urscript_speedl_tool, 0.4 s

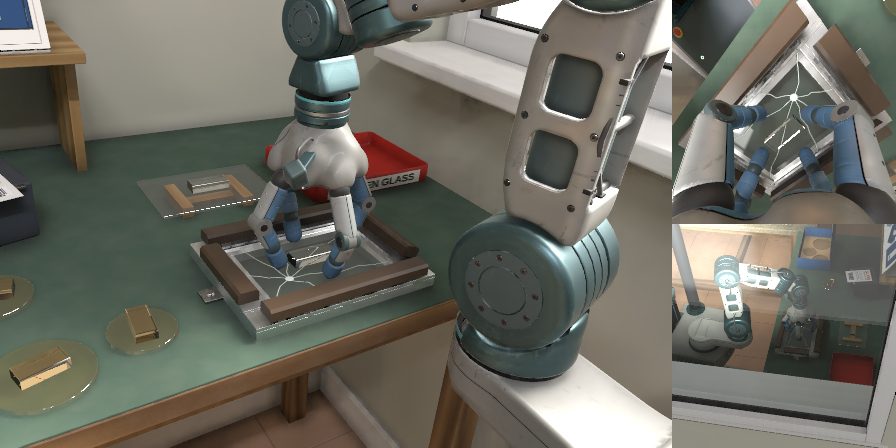R 1 370 627, 0 100 0, -54 0 84, 68, tips 0 -43 157, 43 0 158, 0 44 158, -44 0 157. Camera 1203, 4 47 88, 100 -8 0

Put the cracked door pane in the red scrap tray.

speedl(in_tool([0.000, 0.000, 0.000, 0.00, 0.00, 0.00]), a=5)
rq_move(182)
set_thumb([0.000, 0.030, 0.002])
set_index([-0.032, 0.000, 0.000])
set_middle([0.000, -0.031, -0.001])
set_ring([0.030, 0.000, 0.000])
